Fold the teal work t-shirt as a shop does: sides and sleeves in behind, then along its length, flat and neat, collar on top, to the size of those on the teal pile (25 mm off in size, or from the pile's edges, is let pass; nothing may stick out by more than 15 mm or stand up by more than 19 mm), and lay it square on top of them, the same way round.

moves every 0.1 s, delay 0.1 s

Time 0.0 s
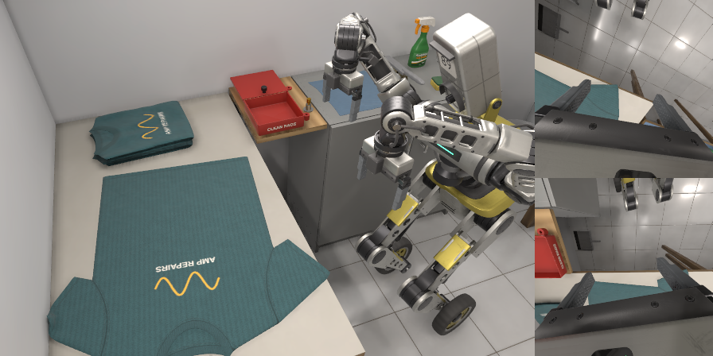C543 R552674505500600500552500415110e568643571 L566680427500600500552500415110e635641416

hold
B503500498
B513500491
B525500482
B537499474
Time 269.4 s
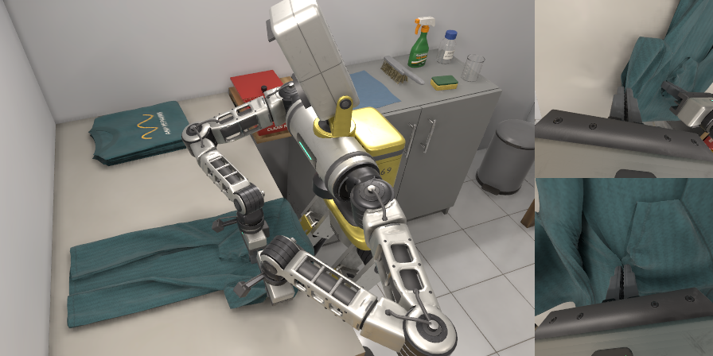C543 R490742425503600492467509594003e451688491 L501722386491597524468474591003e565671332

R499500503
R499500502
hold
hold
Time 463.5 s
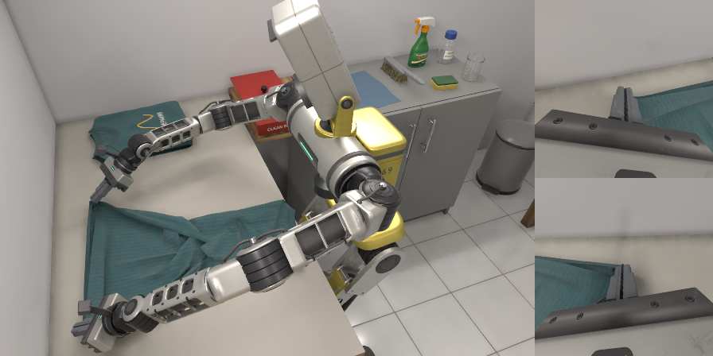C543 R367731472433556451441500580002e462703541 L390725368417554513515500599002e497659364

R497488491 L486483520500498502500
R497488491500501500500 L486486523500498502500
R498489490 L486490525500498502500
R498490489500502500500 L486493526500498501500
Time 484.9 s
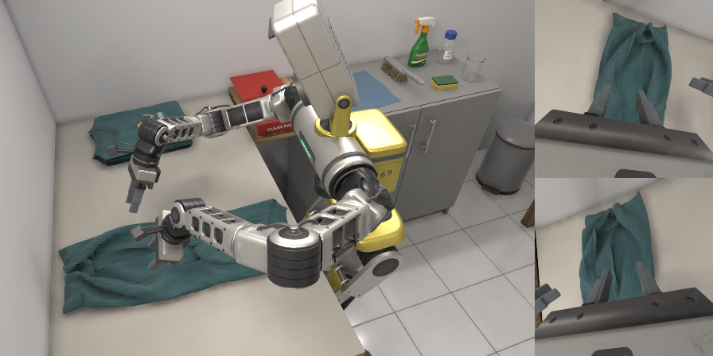C543 R408710445464584460458524588044e458697524 L430710404446584512485476596045e511641352

R500500500
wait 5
R500500499
hold
hold
hold
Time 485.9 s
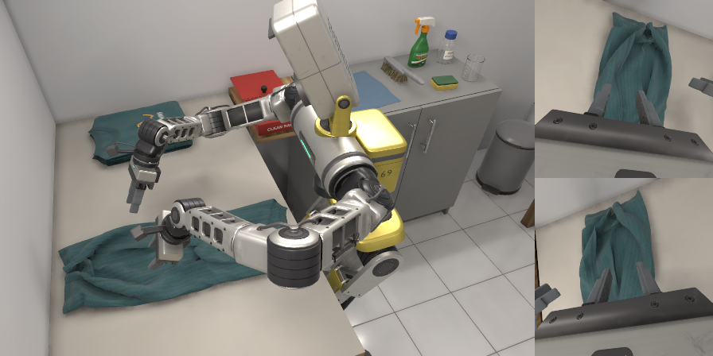C543 R408710445465584460458524588044e458697524 L430710404446584512485476596045e511641352

R498500502 L498504501499499499500
R496499505 L496509502497497498497
R493499510501499501500 L494517504494495497500
R491499513502498502500 L491524505492493496500
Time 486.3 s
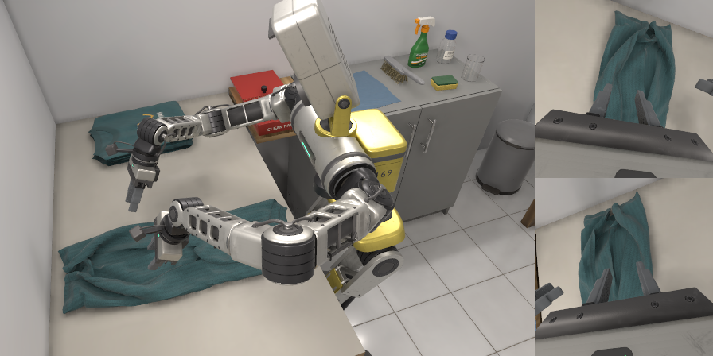C543 R406710447464584460457523587044e458697525 L428714405448585506481481596042e506641356

R489499515502498502500 L490529506491493495500
R487499517502498502497 L490532506491493496500
R487500517502497503500 L492533505492494497500
R487501516502497503500 L494533503493495498500e480523517
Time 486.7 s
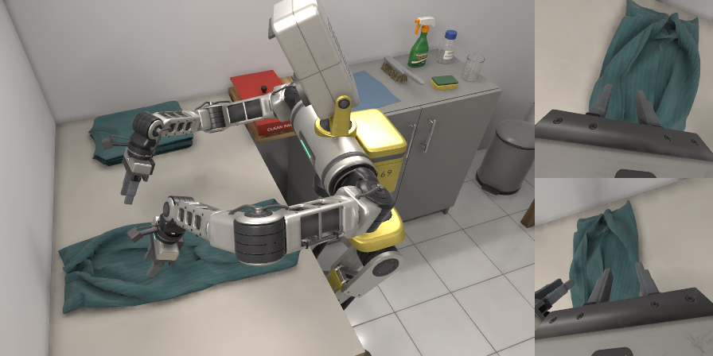C543 R401710454463584461453519586041e458695529 L424728407454588490470496595042e494646367

R488501515502497503500 L496532502496497499500
R489501513503497502500 L498529501498499499500
R492501509502498502500 L499520501
R495501505501498501500 L500513500500500500491
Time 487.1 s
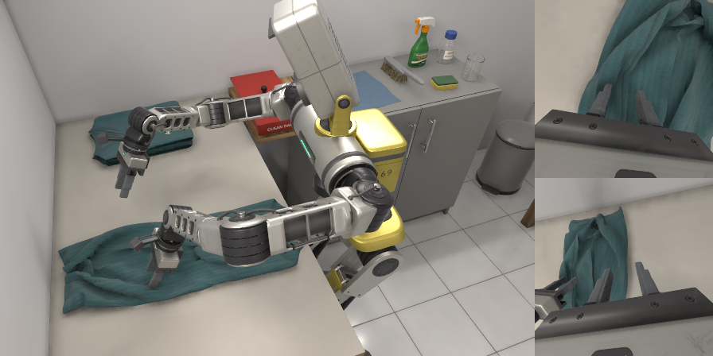C543 R396710460461584463449514585041e458694532 L423740408456588484467500594042e489655371

L501506498
R499500501 L502502497500500500482
L502500496
R500500500 L501500496500500500490
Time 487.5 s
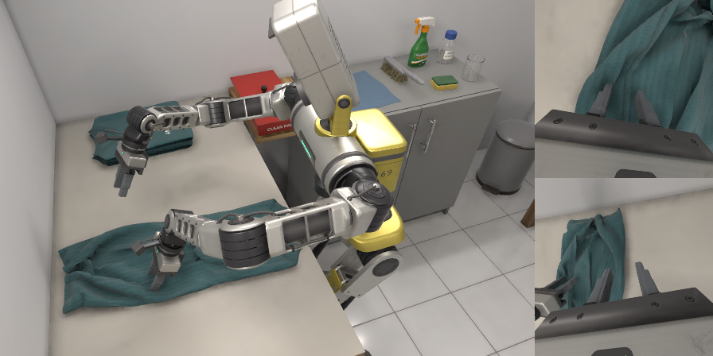C543 R396710461462584462448514584041e458694532 L424742407456588484467500594033e490655370

L501500496500500500490
L501500496500500500490e503503494
L501500496501500500490e503503494
L502501495500500500490e503501495
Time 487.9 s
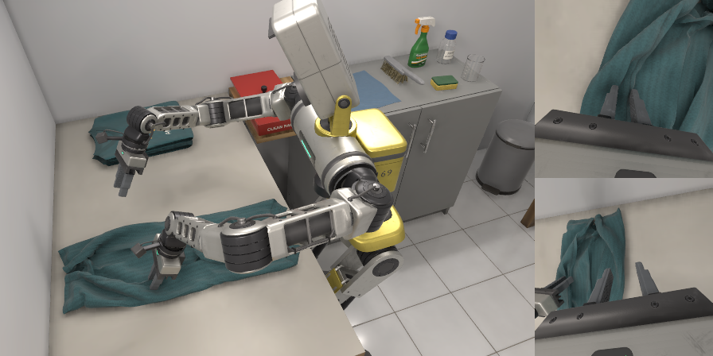C543 R396710461462584463448514584041e458694532 L424742405456588485467500594013e491656368

L502501496500500500494e502502496
L501501497500500500494e502500497
L501500497e501501498
Le501501498
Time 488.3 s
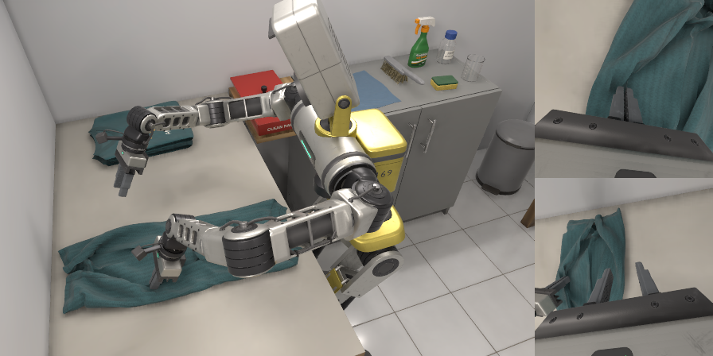C543 R396710461462584463448514584041e458694532 L425741404456588485467500594004e492656367

L500501499
hold
hold
L499495501
L499490501
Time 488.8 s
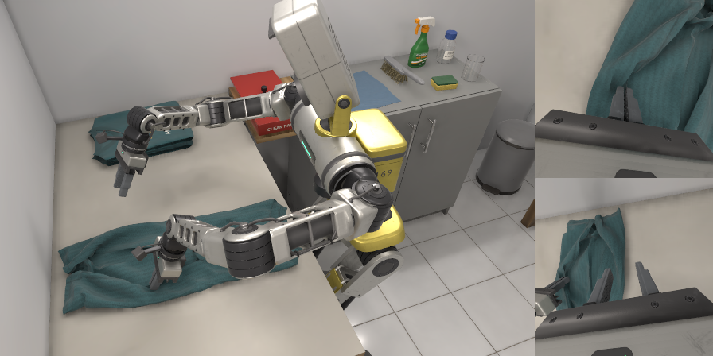C543 R396710461462584463448514584041e458694532 L425741404456588484467500594004e492656367

L499484503498500499500
L498481505497500499500
L498483506497500499500
L498488505497500499500
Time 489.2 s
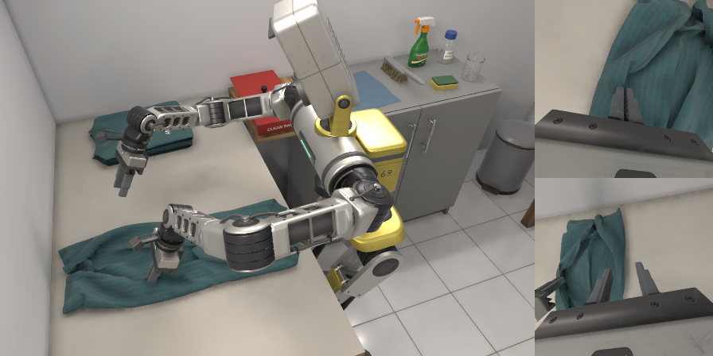C543 R396710461462584463448514584041e458694532 L424734405457588481467504594004e491652368

L499494503
hold
L500500500
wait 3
L499500503
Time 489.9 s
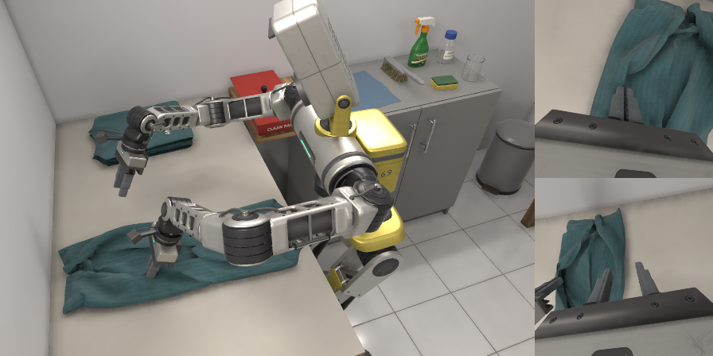C543 R396710461462584463448514584041e458694532 L424732406457588480467505594004e491651370

L498499506499500500500
L497500510497500499500e493497515
L496502514496500498500
L495504516495500498500
